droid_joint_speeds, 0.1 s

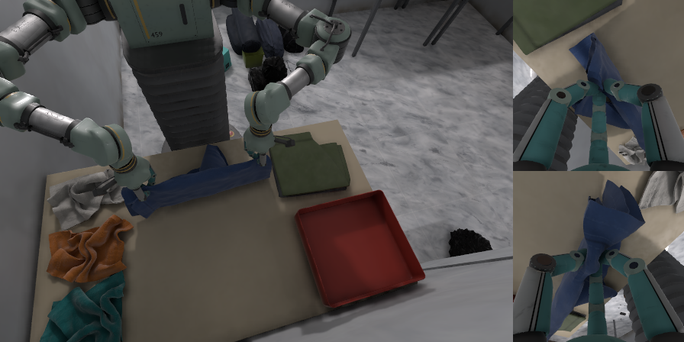R joints 102 32 -114 95 -106 85 36, 524 -175 182, 0 0 -100, -100 1 0, 5, tips 0 -18 145, 7 1 147, -6 -1 147. L joints 90 37 -96 100 -122 101 32, 507 179 182, 1 0 -100, 100 0 1, 1, tips 0 15 145, 5 -3 146, -4 -1 147. Torso joints 407. Base. Camera 885 30 897, -41 16 -90, 28 96 5

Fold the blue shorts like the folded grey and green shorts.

[-0.15, -0.11, -0.01, -0.34, 0.02, -0.07, -0.19, 0.80, 0.000, 0.000, 0.000, 0.000, 0.000, 0.000, 0.000, 0.000, 0.000, -0.12, -0.11, -0.02, -0.30, -0.01, -0.12, -0.13, 0.79, 0.000, 0.000, 0.000, 0.000, 0.000, 0.000, 0.000, 0.000, 0.000, 0.000, 0.000, 0.000, 0.00]
